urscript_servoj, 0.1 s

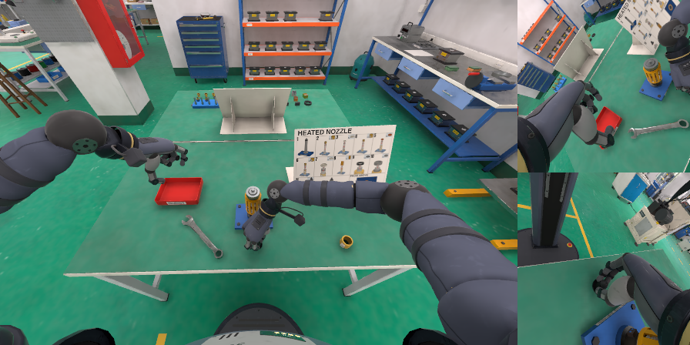R joints 65 22 -101 86 107 -59 -82, 377 2 30, -1 0 -100, -71 70 1, 10, tips 15 34 124, 24 58 124, 5 61 124, -10 43 56, -22 41 51. L joints 55 69 -44 127 73 -73 23, 466 239 309, 0 0 -100, -87 49 0, 38, tips 15 -10 114, 15 -83 115, 7 -44 74, -10 -40 66, -21 -39 60. Torso joints 775. Base. Head 0 48. Camera 129 0 684, 67 0 -74, 0 -100 0
servoj([1.1341, 0.3770, -1.7562, 1.5045, 1.8651, -1.0238, -1.4356]) # right
rq_move(227) # right
set_thumb([0.015, 0.034, 0.124]) # right
set_index([0.024, 0.058, 0.124]) # right
set_middle([0.005, 0.061, 0.124]) # right
set_ring([-0.010, 0.043, 0.056]) # right
set_little([-0.022, 0.041, 0.051]) # right
servoj([0.9647, 1.1963, -0.7698, 2.2138, 1.2780, -1.2806, 0.4077]) # left
rq_move(154) # left
set_thumb([0.015, -0.010, 0.114]) # left
set_index([0.015, -0.083, 0.115]) # left
set_middle([0.007, -0.044, 0.074]) # left
set_ring([-0.010, -0.040, 0.066]) # left
set_little([-0.021, -0.039, 0.060]) # left
set_torso([0.775])
set_base([0.000, 0.000, 0.0000])
set_head([0.0008, 0.8373])

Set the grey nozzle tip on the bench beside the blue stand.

servoj([1.1145, 0.3683, -1.7567, 1.4789, 1.8584, -1.0193, -1.4559]) # right
rq_move(255) # right
set_thumb([0.014, 0.046, 0.120]) # right
set_index([0.023, 0.054, 0.123]) # right
set_middle([0.005, 0.052, 0.120]) # right
rq_move(153) # left
set_ring([-0.010, -0.040, 0.065]) # left
